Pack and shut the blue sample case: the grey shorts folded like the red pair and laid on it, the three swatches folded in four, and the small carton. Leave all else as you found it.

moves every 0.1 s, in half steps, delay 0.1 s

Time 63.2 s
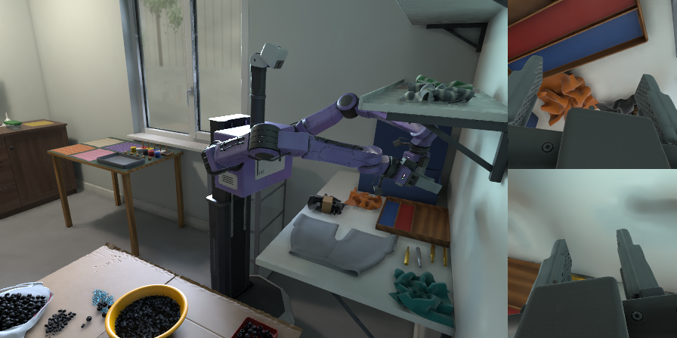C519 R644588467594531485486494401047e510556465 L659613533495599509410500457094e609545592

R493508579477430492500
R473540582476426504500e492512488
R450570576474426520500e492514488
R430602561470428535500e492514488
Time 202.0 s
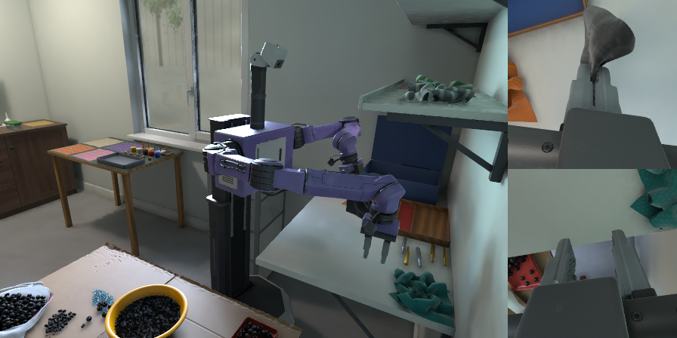C519 R593638440500600500586500449039e511579458 L613625537534593485421520442006e621574622

L575464562501488496500e480518572
L583470568501488498500
L586472570499488498500
L586472570499488498500
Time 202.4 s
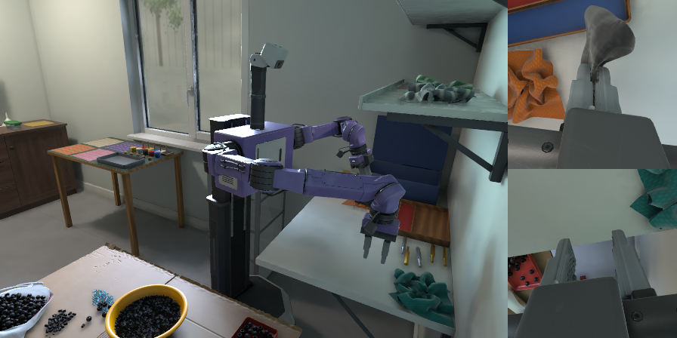C519 R593638440500600500586500449039e511579458 L626618548536592488425521437006e618577635

L586472570501488496500
L584472570501490496500
L586472570501488496500
L586472570501488496500
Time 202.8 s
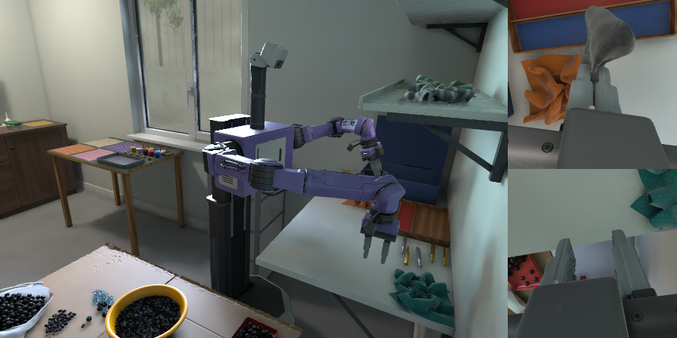C519 R593638440500600500586500449039e511579458 L641613560539592490430522432006e613579646

L586472570501488496500
L584472570501488496500
L583472568501490498500
L583480566501490498500
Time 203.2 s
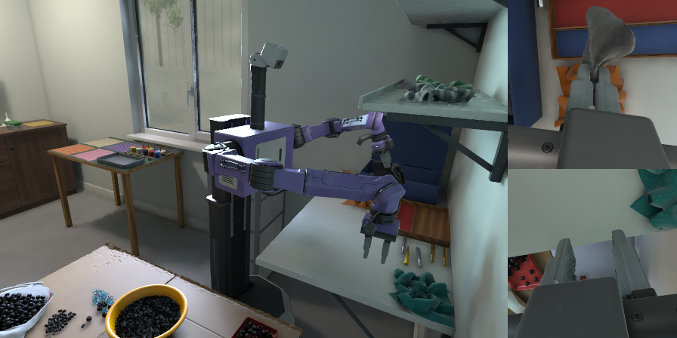C519 R593638440500600500586500449039e511579458 L656608573541591493435524428006e608582652

L585486566501492498500
L584494564501492496500
L585494566503492495500
L584496564503492495500
